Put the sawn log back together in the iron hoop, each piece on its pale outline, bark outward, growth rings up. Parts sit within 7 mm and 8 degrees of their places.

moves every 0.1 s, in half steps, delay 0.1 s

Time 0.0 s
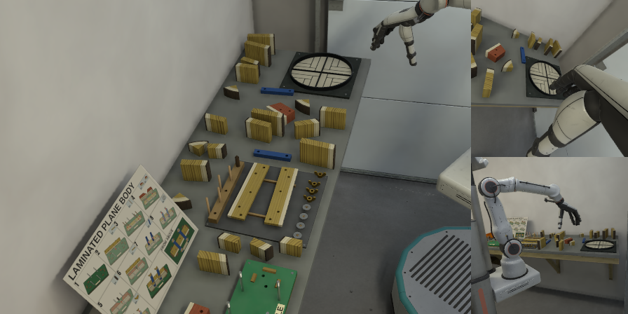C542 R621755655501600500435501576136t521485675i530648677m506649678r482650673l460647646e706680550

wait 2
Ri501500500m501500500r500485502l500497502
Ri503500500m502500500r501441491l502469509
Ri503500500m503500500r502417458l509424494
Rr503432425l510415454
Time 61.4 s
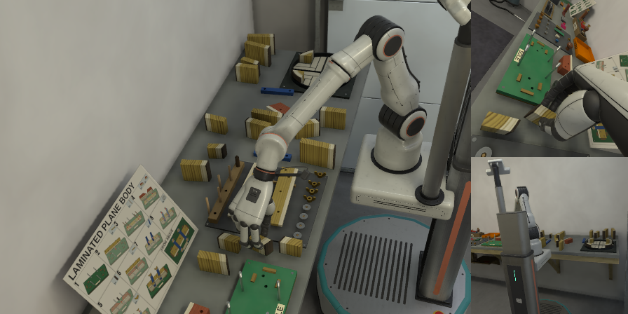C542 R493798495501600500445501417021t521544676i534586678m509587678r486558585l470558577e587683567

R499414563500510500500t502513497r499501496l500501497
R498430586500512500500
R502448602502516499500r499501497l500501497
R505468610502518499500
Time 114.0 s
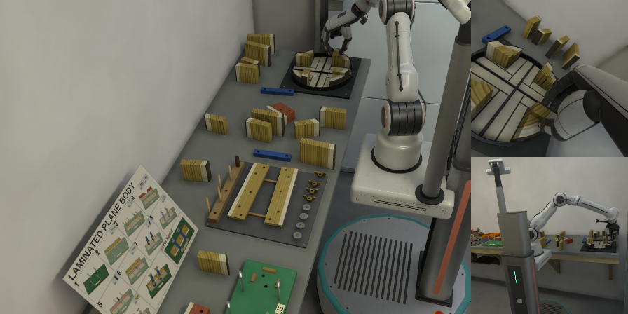C542 R585805747500600500405500533024t521542677i534588678m509588678r486561579l469560572e615705644

Rt500497500i500503500m500503500
Rt500494500i500506500m500506500r500498505l501497503
Rt500496500l500498504
Rt500498500r500496506l501497508
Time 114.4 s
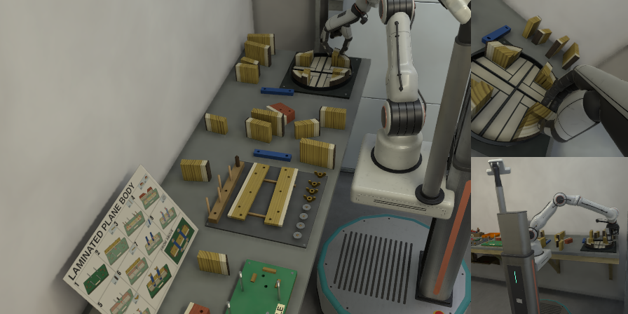C542 R585805747500600500405500533031t521539677i534592678m509592678r486560580l469559573e615705644

Rt500501500r500498508l500500505
Rl501500503
R499496498r500501505l501500502
Rr500500503l501500502
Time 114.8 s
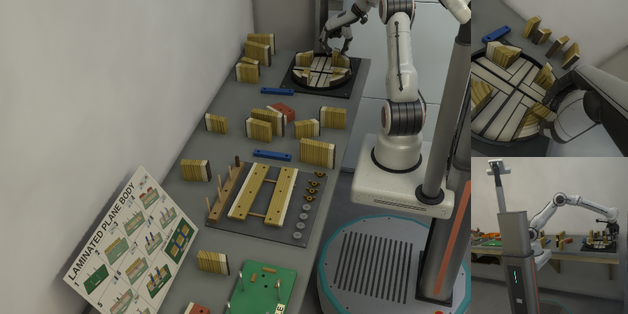C542 R585805747500600500405500533036t521538677i534595678m509595678r486557591l469557580e615705644

Rr500500503l500500502
R499488496l500500502
R499474496
R484462485500494500500l501499501
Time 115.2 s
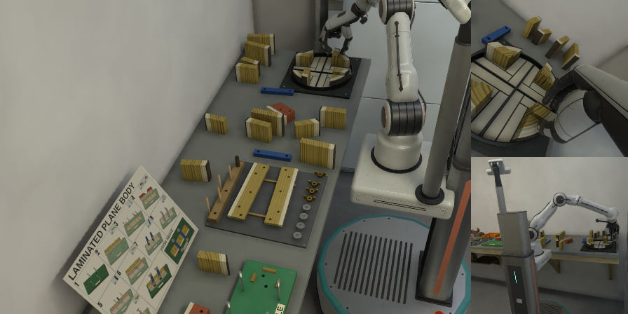C542 R585803747500600500405500533036t521538677i534595678m509595678r486557594l469556583e615704643

R457460467499486498500l501499501
R432464448499480498500
R420474437500474500500l500500501
R415484433500472500500
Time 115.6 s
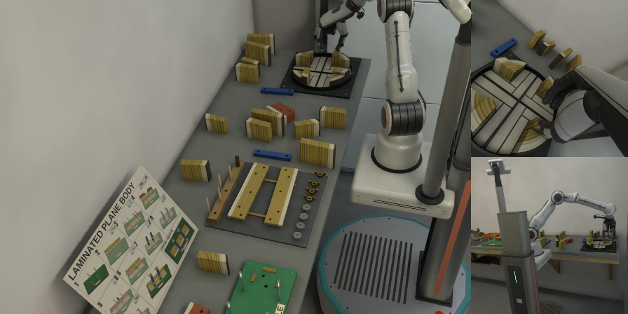C542 R575796739500600500402500521036t521538677i534595678m509595678r486557594l470555584e611699637

R413490435498472501500
R412494433498472501500
R412496433498472501500
R412496433498472501500
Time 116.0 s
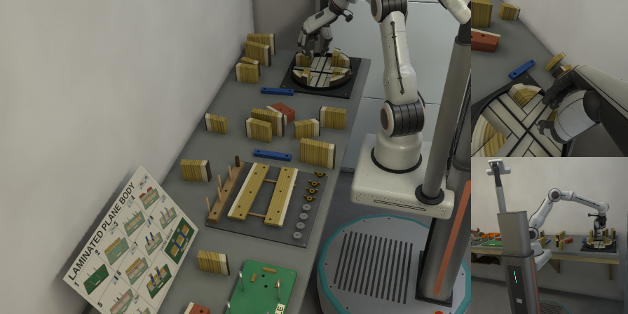C542 R556794724501600501400501500036t521538677i534595678m509595678r486557594l470556585e604695632

R413496432498472501500
R415496433498474501500
R412494433498472501500
R413494432498472501500
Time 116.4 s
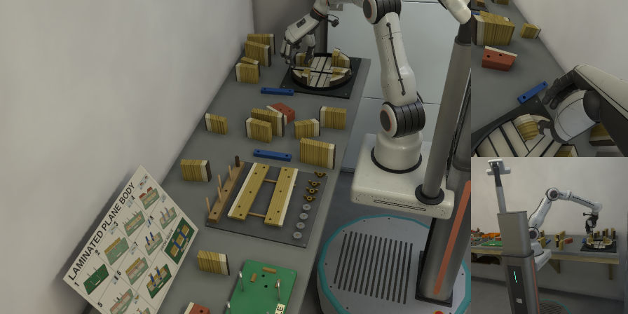C542 R537793710501600501402501480036t521538677i534595678m509595678r486557594l470556585e597694628

R413496432498472501500
R415496433498474501500
R415496433498474501500
R415494433498472501500
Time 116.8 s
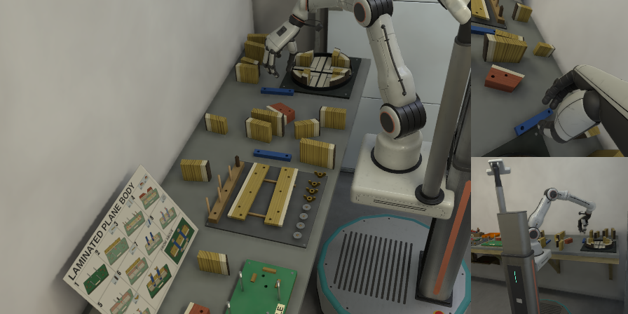C542 R519793695501600500409501460036t521538677i534595678m509595678r486557594l470556585e589694626

R415494433498472501500
R415496433498474501500
R415496433500474503500
R415494433500472503500
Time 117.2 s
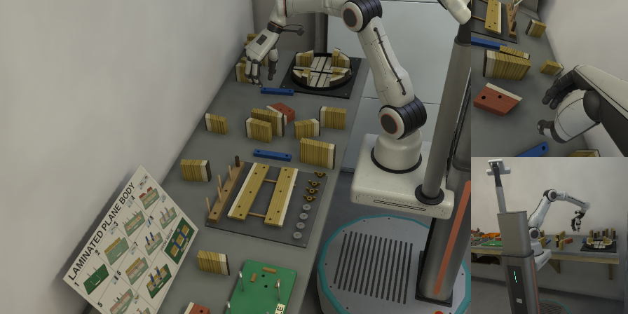C542 R502792682502600500417501444036t521538677i534595678m509595678r486557594l470556585e583696625

R416496432498472501500
R415496433498474501500
R415496433500474503500
R415496433500472503500
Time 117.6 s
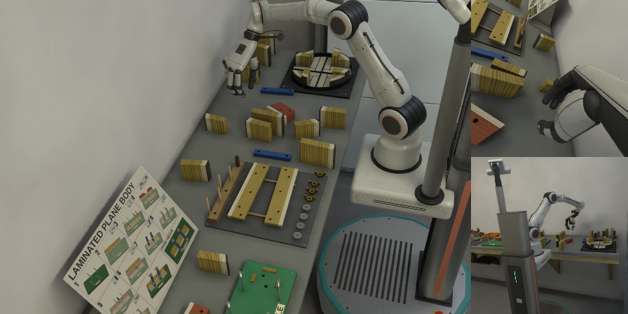C542 R481792666501600500433501426036t521538677i534595678m509595678r486557594l470556585e569703623

R415498433498472501500
R417502434498474501500
R425506441500476503500
R442508453500482503500
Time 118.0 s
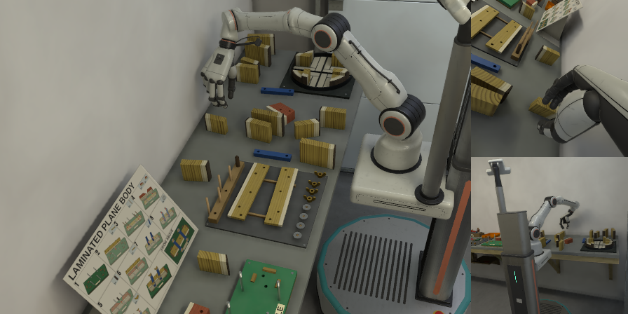C542 R463792652501600500450501414036t521538677i534595678m509595678r486557594l470556585e555714622

R460512469498488501500
R481510484500494503500
R494504495500498503500
R502498499
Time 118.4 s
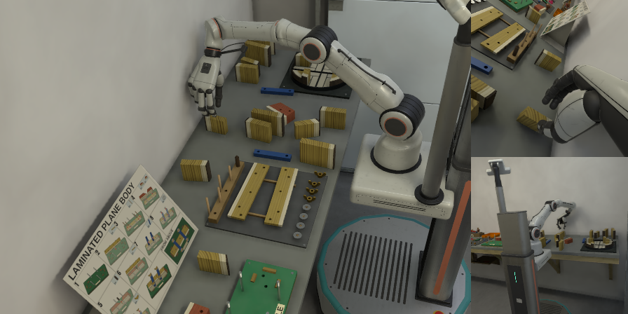C542 R455794646501600500457501410036t521538677i534595678m509595678r486557594l470556585e551719622

hold
hold
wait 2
R503498500
hold
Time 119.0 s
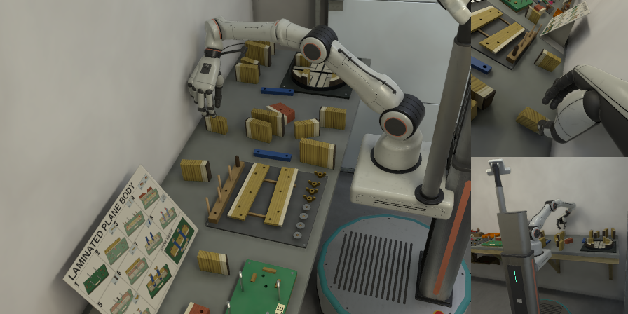C542 R455794646500600500457500410036t521538677i534595678m509595678r486557594l470556585e551719622

R503498500
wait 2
R503510500
R504522499
R504534499
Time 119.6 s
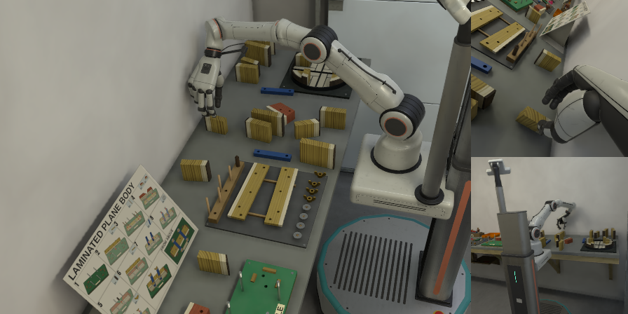C542 R455796646500600500457500410036t521538677i534595678m509595678r486557594l470556585e551719622

R502538499
R502534499
R502524499500498500500
R502510499
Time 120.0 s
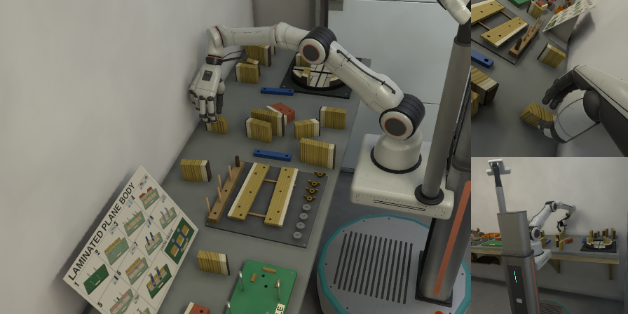C542 R456804646501600500457500410036t521538677i534595678m509595678r486557594l470556585e550721623

hold
hold
R503498500t500503500i500496500m500496500
Rt500509500i500490500m500491500
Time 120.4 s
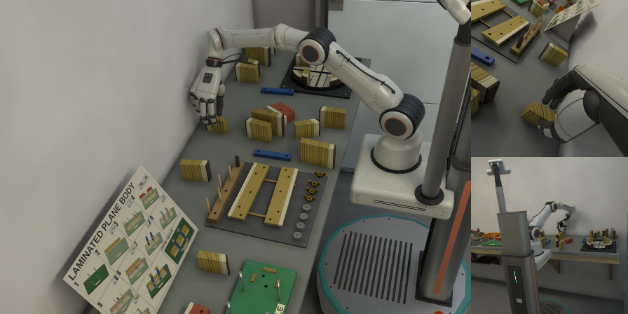C542 R455805646501600500458500409035t521538677i534595678m509595678r486557594l470556585e550721623

Rt500505500i500494500m500496500
Rt500505499i499497499m500497499r500500499l501500499
Rt501509497i499497498m499497498r500500496l501500496
Rt501513496i499494498m499494497
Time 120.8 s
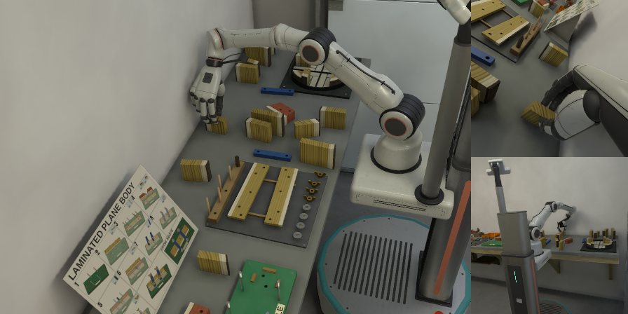C542 R455805646501600500458500409023t521544676i534589678m509589678r486557594l470556584e550721623

R502494499r500500496l501501496
R502480499i499493498r500500496l501501496
R504460502500502500500r500500496
R514436509500506500500r500501496l500501497
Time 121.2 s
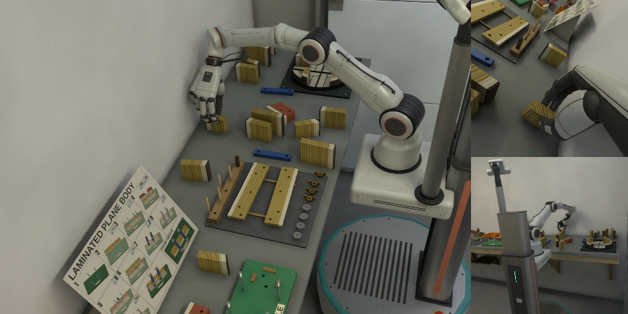C542 R455802646501600500458500409021t521546676i534588678m509588677r486557588l470557578e550721622

R528420522500510500500r500501496l500501497
R549424541500518500500
R567442558500524500500r499501496l500501497
R578460570500528500500
